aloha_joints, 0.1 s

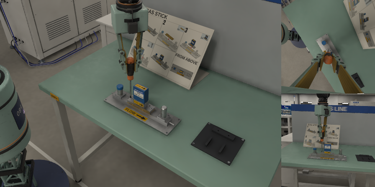R joints 4 25 124 -1 31 -97, 623 -40 1100, -1 -1 -100, 100 6 -1, 30. Torso joints 221. Camera 499 -928 1692, 14 76 -63, 98 -18 0
[0.063, 0.436, 2.164, -0.013, 0.549, -1.686, 0.17, 0.221]

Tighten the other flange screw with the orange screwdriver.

[0.063, 0.436, 2.167, 0.001, 0.535, -1.740, 0.00, 0.221]
